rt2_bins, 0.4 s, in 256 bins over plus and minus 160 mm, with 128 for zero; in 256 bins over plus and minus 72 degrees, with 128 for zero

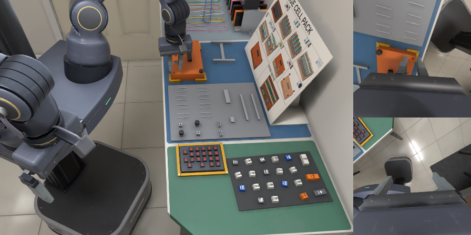R 327 -263 277, 0 0 -100, 0 -100 0, 110. L 302 317 73, 0 1 -100, -82 -57 0, 24. Base. Camera 629 -432 777, -25 58 -77, 92 40 1

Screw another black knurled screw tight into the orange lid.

0 128 128 128 128 128 128 0 166 56 128 128 129 197 199 128 128 128
